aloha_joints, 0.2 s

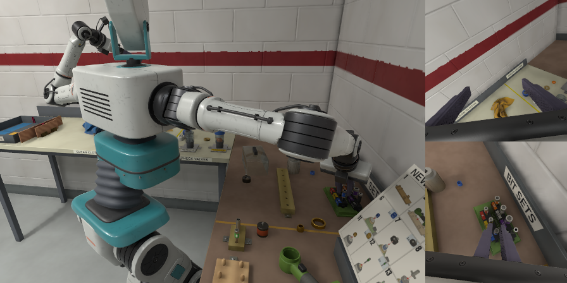R joints 60 95 -82 99 -91 35 1, 466 -543 71, 55 3 -84, 6 -100 0, 19. L joints -27 72 94 131 -96 96 11, 359 482 467, 88 15 -45, 4 -97 -24, 128. Torso joints 327. Base. Camera -379 -713 564, 69 62 -38, 66 -75 -2
[-0.477, 1.261, 1.632, 2.282, -1.670, 1.670, 0.190, 1.00, 1.051, 1.658, -1.426, 1.724, -1.594, 0.614, 0.022, 0.14, 0.327, 0.000, 0.000, 0.000]

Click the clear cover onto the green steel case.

[-0.477, 1.260, 1.632, 2.283, -1.670, 1.670, 0.190, 1.00, 1.084, 1.687, -1.367, 1.751, -1.558, 0.704, -0.009, 0.14, 0.327, 0.000, 0.000, 0.000]
